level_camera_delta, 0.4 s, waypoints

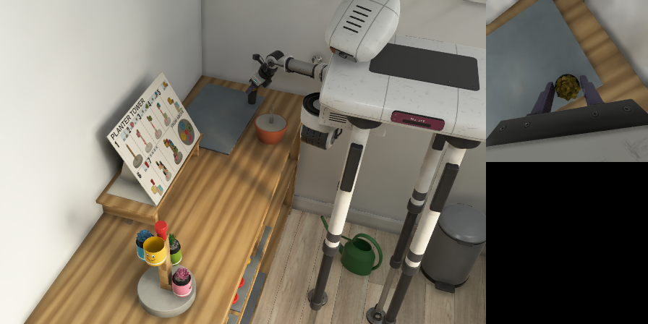R 93 1300 2006, -39 87 31, 62 0 78, 50. Base. Camera 2164, 2 66 75, 100 -4 0

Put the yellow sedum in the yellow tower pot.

R493437474500489500494 B500500500
